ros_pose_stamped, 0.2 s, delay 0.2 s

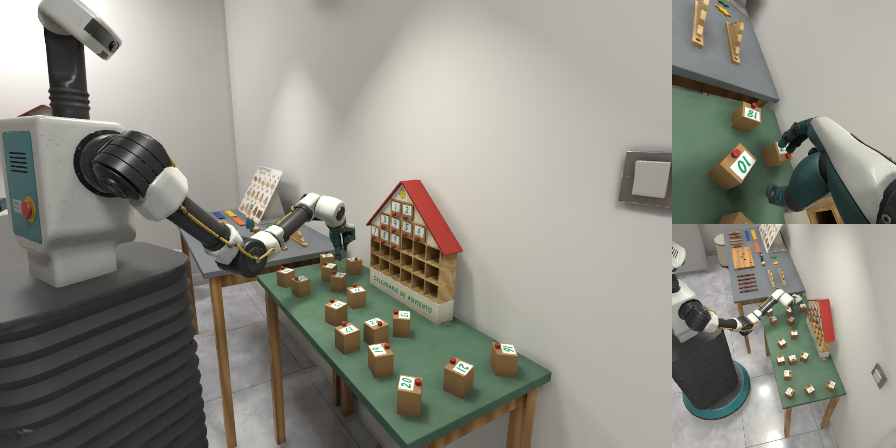R 694 -189 104, 20 -2 -98, 90 39 17, 52, tips 15 13 124, 24 80 125, 6 81 126, -10 40 66, -22 39 60. Base. Camera -318 -856 506, 80 54 -24, 56 -83 -2
pose: {position: {x: 0.6940, y: -0.1891, z: 0.1036}, orientation: {x: 0.550, y: 0.829, z: 0.045, w: 0.090}}
gripper: {position: 0.0523}
thumb: {thumb_x: 0.0147, thumb_y: 0.0131, thumb_z: 0.1241}
index: {index_x: 0.0239, index_y: 0.0802, index_z: 0.1252}
middle: {middle_x: 0.0060, middle_y: 0.0807, middle_z: 0.1256}
ring: {ring_x: -0.0099, ring_y: 0.0399, ring_z: 0.0664}
little: {little_x: -0.0216, little_y: 0.0389, little_z: 0.0597}
base: {forward: 0.0000, left: 0.0000, turn_left: 0.000}

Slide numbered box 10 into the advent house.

pose: {position: {x: 0.6778, y: -0.1534, z: 0.0845}, orientation: {x: 0.621, y: 0.780, z: 0.044, w: -0.052}}
gripper: {position: 0.0525}
thumb: {thumb_x: 0.0147, thumb_y: 0.0133, thumb_z: 0.1240}
index: {index_x: 0.0239, index_y: 0.0799, index_z: 0.1252}
middle: {middle_x: 0.0062, middle_y: 0.0813, middle_z: 0.1254}
ring: {ring_x: -0.0100, ring_y: 0.0399, ring_z: 0.0663}
little: {little_x: -0.0214, little_y: 0.0388, little_z: 0.0597}
base: {forward: 0.0000, left: -0.0002, turn_left: 0.000}
